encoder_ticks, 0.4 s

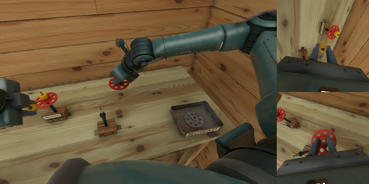R joints 99 49 -105 117 -118 56 55, 511 -133 1008, 54 24 -80, 41 -91 1, 26. L joints 79 53 -75 128 -121 85 155, 462 166 1035, 53 -8 -84, 83 -12 54, 24. Torso joints 422. Base. Head -25 46. Camera 103 -34 1352, 64 -30 -71, -42 -91 0
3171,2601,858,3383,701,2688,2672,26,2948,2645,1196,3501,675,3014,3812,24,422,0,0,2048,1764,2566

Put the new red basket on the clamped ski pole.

3167,2501,888,3474,661,2766,2802,21,2947,2646,1195,3501,673,3013,3813,0,423,0,0,2048,1765,2566
